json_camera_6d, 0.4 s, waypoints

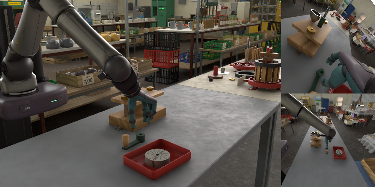R -1 98 993, 1 96 29, 65 -22 73, 53, tips 14 13 124, 24 81 125, 7 81 125, -10 40 66, -22 39 59. Base. Camera 446, -1 -96 -28
{"arm": {"position": [-0.001, 0.098, 0.993], "rotation": [-0.762, -0.178, 0.623, 0.648, -0.223, 0.728], "gripper": 0.053, "thumb": [0.014, 0.013, 0.124], "index": [0.024, 0.081, 0.125], "middle": [0.007, 0.081, 0.125], "ring": [-0.010, 0.040, 0.066], "little": [-0.022, 0.039, 0.059]}, "base": [0.000, 0.000, 0.000]}

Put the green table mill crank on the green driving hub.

{"arm": {"position": [-0.001, 0.103, 0.995], "rotation": [-0.763, -0.175, 0.623, 0.647, -0.219, 0.730], "gripper": 0.053, "thumb": [0.014, 0.013, 0.124], "index": [0.024, 0.081, 0.125], "middle": [0.007, 0.081, 0.125], "ring": [-0.010, 0.040, 0.065], "little": [-0.021, 0.039, 0.059]}, "base": [-0.001, 0.000, 0.000]}
